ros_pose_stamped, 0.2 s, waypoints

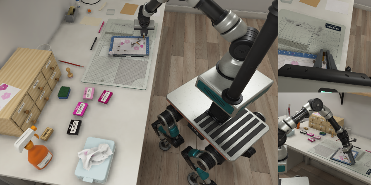R 655 66 25, 40 -30 -87, -61 -79 0, 15. Camera -300 795 900, 50 -36 -79, -58 -81 0
pose: {position: {x: 0.6550, y: 0.0657, z: 0.0247}, orientation: {x: 0.915, y: -0.311, z: 0.244, w: 0.083}}
gripper: {position: 0.0149}

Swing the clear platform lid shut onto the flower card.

pose: {position: {x: 0.6550, y: 0.0660, z: 0.0245}, orientation: {x: 0.915, y: -0.312, z: 0.244, w: 0.081}}
gripper: {position: 0.0349}
